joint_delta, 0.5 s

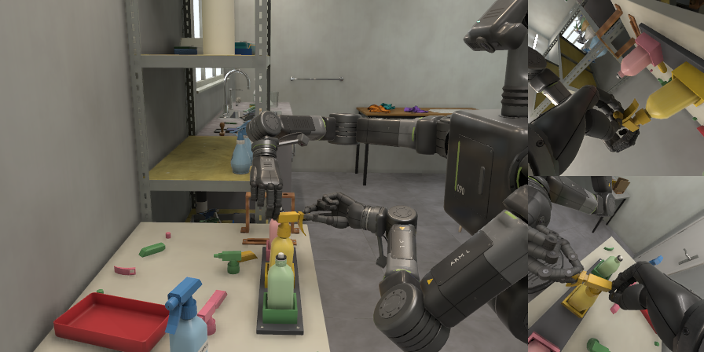R joints 88 45 -81 88 117 -74 -60, 482 -154 196, 5 1 -100, -15 99 0, 0, tips 16 44 124, 23 54 125, 6 51 125, -10 41 61, -22 40 55. L joints 45 0 -91 110 -44 -76 -15, 391 -165 187, 99 15 4, -15 99 1, 0, tips 14 -41 122, 26 -61 126, 5 -50 123, -10 -43 56, -22 -42 51. Torso joints 297. Base. Camera 481 855 564, 2 -97 -26, -100 -2 0

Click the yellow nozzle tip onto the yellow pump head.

R502488500483498490494501t500503498i500498499m500498499r500500500l500500500 L498500500500494495499505t500503500i501497500m500497500r500500500l501500501 B500500500
